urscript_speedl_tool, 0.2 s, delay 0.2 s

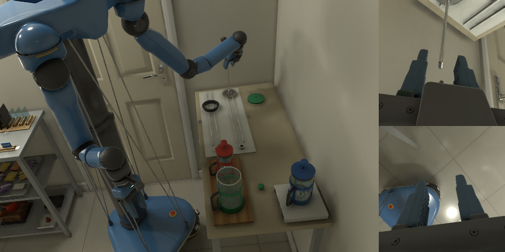R -293 920 687, 19 96 -22, -48 -10 -87, 39. L 112 924 1643, -25 88 41, -85 0 -52, 40. Base. Camera 1136, -8 63 77, 99 12 0

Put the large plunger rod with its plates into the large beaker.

speedl(in_tool([0.000, 0.000, 0.000, 0.00, 0.00, 0.00]), a=5) # right
rq_move(148) # right
speedl(in_tool([-0.001, 0.001, 0.025, 0.00, 0.00, 0.00]), a=5) # left
rq_move(148) # left
set_base([0.000, 0.000, 0.00])
